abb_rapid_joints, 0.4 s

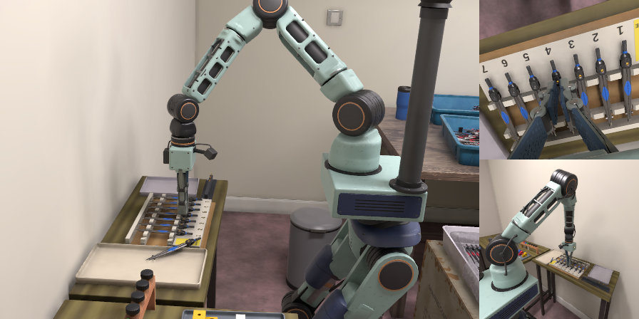R joints 32 43 38 112 -42 39 34, 484 -12 850, 0 0 -100, 2 100 0, 6. Torso joints 366. Base. Camera 300 1355 1471, 2 -94 -33, -100 -3 4
MoveAbsJ [31.9,43.3,38.1,112.0,-41.9,39.3,33.6], vmax, fine, tool0;
g_MoveTo 6.2;
Set_torso [366.1];
Set_base [0.0,0.0,0.0];

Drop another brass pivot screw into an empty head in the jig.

MoveAbsJ [32.2,42.8,38.6,112.1,-41.4,39.8,33.3], vmax, fine, tool0;
g_MoveTo 13.0;
Set_base [0.2,0.0,0.0];
